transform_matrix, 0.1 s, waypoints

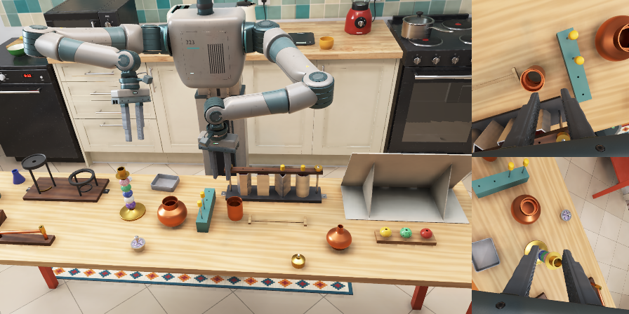R 533 -198 319, 42 4 -91, 77 -54 33, 39. L 562 102 182, -1 0 -100, -17 -99 0, 36. Base. Camera 1675 326 1049, -81 -12 -57, -11 99 -6
right matrix: 0.479 0.770 0.421 0.533 0.839 -0.543 0.039 -0.198 0.259 0.334 -0.906 0.319; gripper: 0.039
left matrix: 0.986 -0.167 -0.007 0.562 -0.167 -0.986 0.003 0.102 -0.007 -0.002 -1.000 0.182; gripper: 0.036
base: 0.000 0.000 0.000

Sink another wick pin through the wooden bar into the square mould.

right matrix: 0.480 0.772 0.416 0.533 0.838 -0.544 0.042 -0.198 0.259 0.329 -0.908 0.319
left matrix: 0.987 -0.159 0.003 0.594 -0.159 -0.987 -0.007 0.039 0.004 0.006 -1.000 0.161
base: 0.000 0.001 0.000
